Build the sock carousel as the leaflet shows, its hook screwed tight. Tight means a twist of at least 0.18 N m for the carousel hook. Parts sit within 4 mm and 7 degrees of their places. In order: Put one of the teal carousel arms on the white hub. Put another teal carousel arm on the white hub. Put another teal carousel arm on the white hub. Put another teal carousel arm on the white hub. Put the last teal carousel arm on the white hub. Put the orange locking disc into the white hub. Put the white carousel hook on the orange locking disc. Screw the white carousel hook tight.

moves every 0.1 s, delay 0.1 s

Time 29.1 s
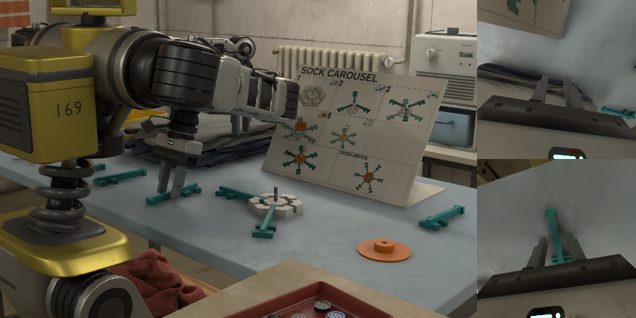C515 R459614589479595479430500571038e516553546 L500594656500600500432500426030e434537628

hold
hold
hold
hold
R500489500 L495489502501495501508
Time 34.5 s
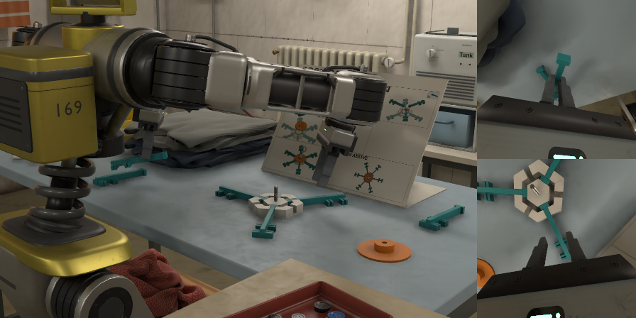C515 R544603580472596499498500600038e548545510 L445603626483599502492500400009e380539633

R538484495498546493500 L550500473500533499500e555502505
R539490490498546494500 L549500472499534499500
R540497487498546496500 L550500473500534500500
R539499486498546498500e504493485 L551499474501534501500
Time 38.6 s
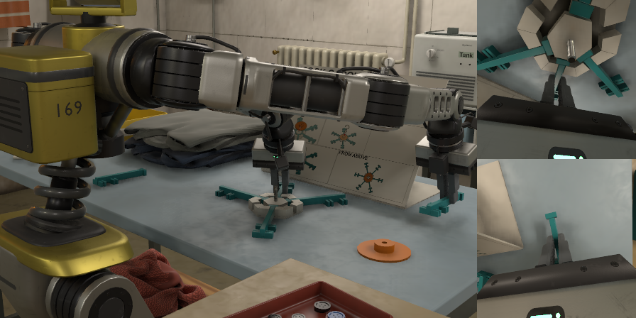C515 R607605561520595523576500435009e553542491 L523614591507594534402500521009e458543607

R451476507499468501500 L500499500
R443488506500467501500e500494478 L499489501
R439496504500468501500e500497483 L495478501499498500508
R438501503500468501500e499500485 L480473503496487500500
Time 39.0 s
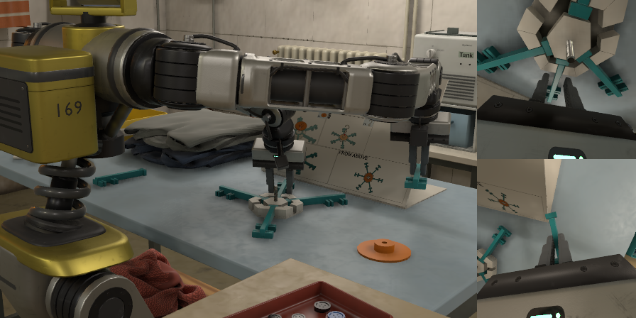C515 R588593563508596528597499475009e554538482 L522613591507594534402499521030e458543607

R437501502500469501500e499500488 L464474505493476500500
R437501500501469501500 L454476507491470500500
R437502499501469501500 L449481508491467500500
R438504497501469502500 L447488510492464499500
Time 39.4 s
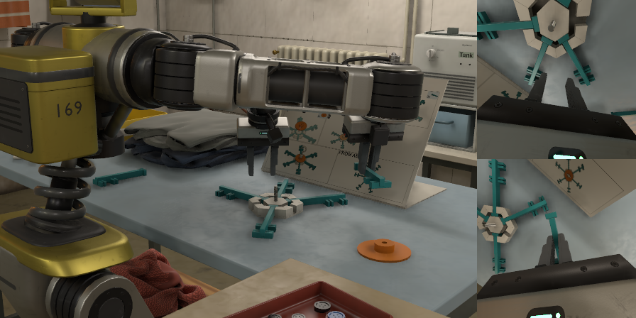C515 R561593564495595529598499521009e554537476 L509602593498597526400501491038e450538617

R441509496501468502500 L446494513492461498500
R453523494502469502500 L446498516494460497500
R466535493502473502500 L447501518495460497500
R481533495501483502500 L449501520497460498500
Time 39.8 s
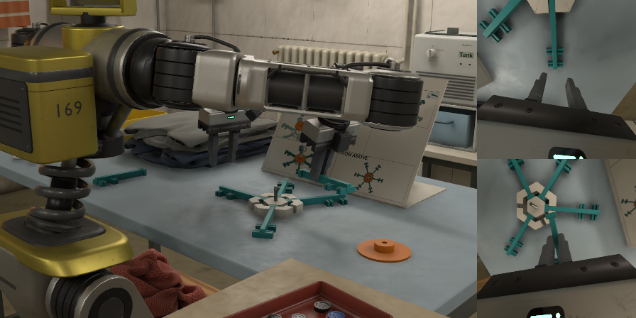C515 R537598562480595525578499563009e553541476 L486598598492599512420501440038e430539630

R492524498501492501500 L450501522498459498500
R498513499 L450501524498460498500
L451501525499461499500
L451500526500460500500
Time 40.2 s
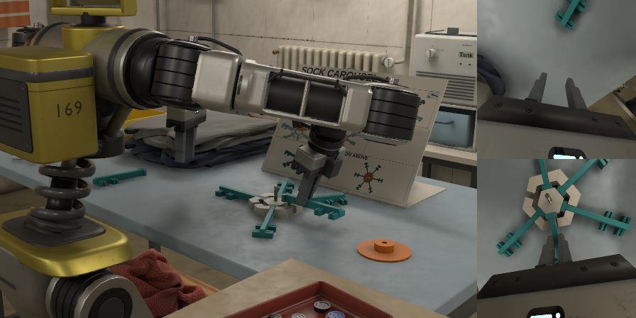C515 R532609560474594523566500575009e553545477 L465598607492600503468500405038e403541636

R501500500 L452500527500460500500
L454500528500460499500
L455501529500461499500
L459502528501464499500
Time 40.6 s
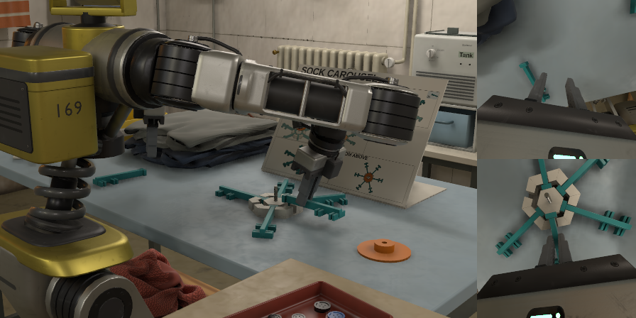C515 R532609560475594523566500575009e553545477 L444598619493600498528500404038e376539632

L466505525501468499500
L479510516501479499500
L490514508501490500500
L497510503
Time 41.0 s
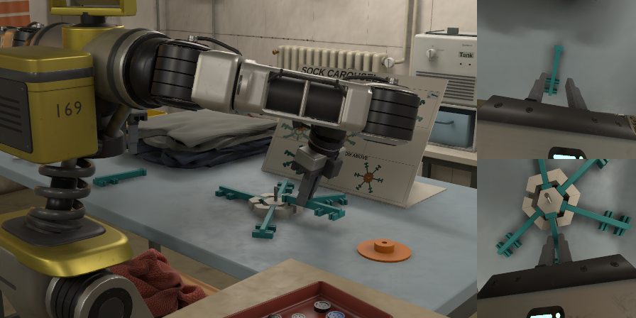C515 R532609560475594523567500575009e553545477 L429600629497600497567500426038e360536624

hold
hold
hold
hold
R500502501 L501509499
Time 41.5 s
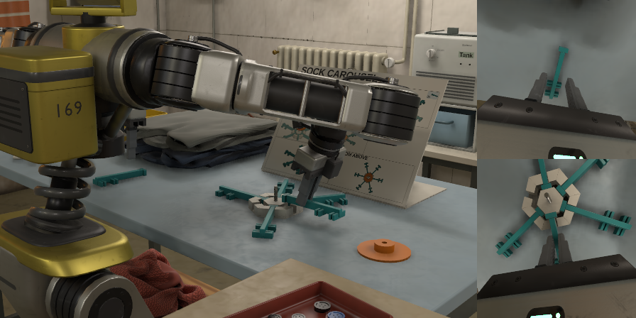C515 R532609560475594523567500575009e553545477 L428603630496600497569500428038e360537624

R500505502499501500500 L502518499
R500507501 L502522500
R500506500 L502521500500500499500
L501519500
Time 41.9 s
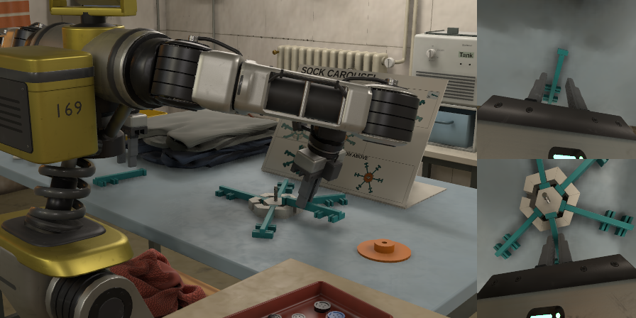C515 R532611561475594522567500574009e553546478 L429609629496600497569500428038e361538625

R500501500 L500516500e503500502
L500509500
hold
hold
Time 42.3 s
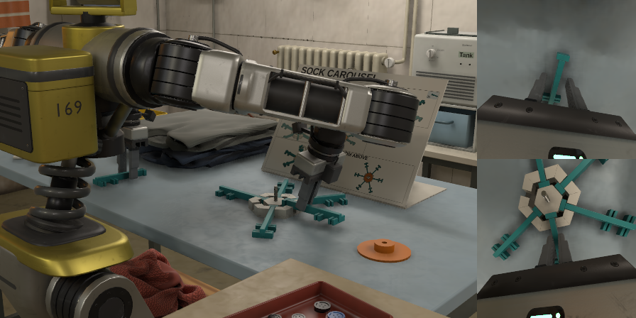C515 R532611561475594522567500574009e553546478 L430616629497600497569500428038e362539626

L499500500500500500462
hold
hold
hold
